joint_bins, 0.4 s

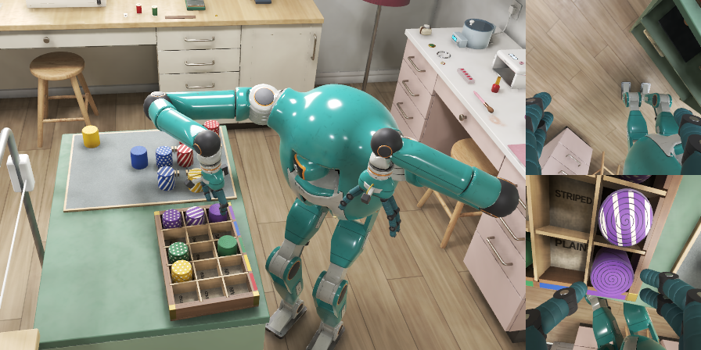R joints 93 74 -50 126 -76 98 12, 385 -190 95, -13 5 -99, -46 -89 2, 56, tips 0 -37 145, 12 36 147, -12 36 147. L joints 116 94 -47 130 -53 107 -18, 330 251 248, -1 -1 -100, 0 -100 1, 126, tips 0 75 145, 12 -74 147, -12 -74 147. Torso joints 379. Base. Camera 1407 573 1242, -67 -40 -63, -55 83 6

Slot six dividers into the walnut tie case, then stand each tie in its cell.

107 192 144 135 143 115 112 116 128 128 128 128 128 128 128 128 128 127 128 128 128 128 127 127 255 128 128 128 128 128 128 128 128 128 129 128 128 128
